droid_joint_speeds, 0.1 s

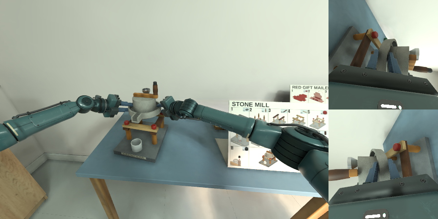R joints 85 16 -86 74 -132 29 -74, 680 71 194, 71 60 -37, 0 -52 -85, 28. L joints 84 54 -83 77 122 -28 27, 679 246 193, 70 -60 -38, 0 -53 85, 28. Torso joints 277. Base. Camera 124 9 474, 89 7 -46, 8 -100 0

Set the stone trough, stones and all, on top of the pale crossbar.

[-0.15, 0.00, 0.02, -0.02, -0.17, -0.06, 0.05, 1.00, -0.19, -0.03, 0.09, -0.05, 0.06, 0.05, -0.18, 1.00, 0.000, 0.000, 0.000, 0.00]
